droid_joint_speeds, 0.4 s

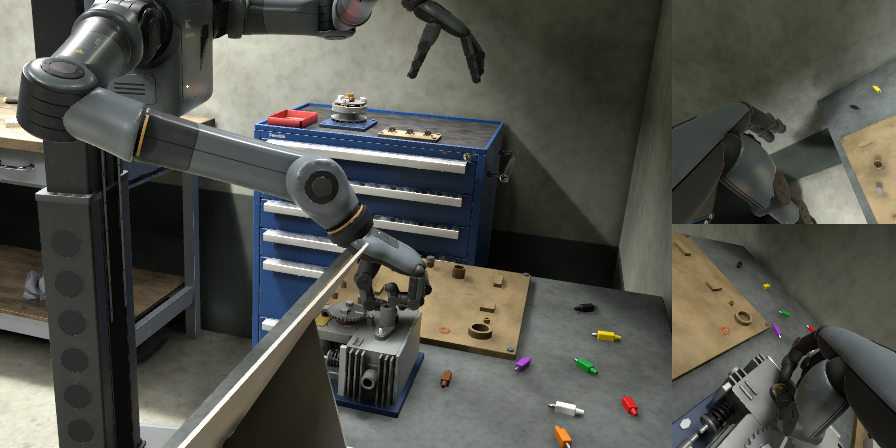R joints -5 78 -14 103 64 -35 16, 538 -479 82, 5 3 -100, 100 8 5, 3, tips 17 32 108, 25 60 109, 6 43 75, -13 40 67. L joints 81 39 -57 104 55 -95 74, 606 -12 363, 0 0 -100, -100 0 0, 96, tips 17 13 122, 29 -106 123, 6 -107 125, -18 -107 121. Torso joints 745. Base. Camera 523 -1417 522, -7 95 -32, 99 9 4

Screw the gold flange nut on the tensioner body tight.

[-0.01, -0.03, 0.00, 0.01, -0.15, -0.03, 0.16, 1.00, 0.006, 0.042, -0.022, -0.003, -0.043, -0.025, 0.000, 0.000, -0.007, 0.000, 0.000, -0.007, 0.00, 0.00, 0.00, 0.00, 0.00, 0.00, 0.00, 0.00, 0.000, 0.000, 0.000, 0.000, 0.000, 0.000, 0.000, 0.000, 0.000, 0.000, 0.000, 0.000, 0.000, 0.000, 0.000, 0.000]
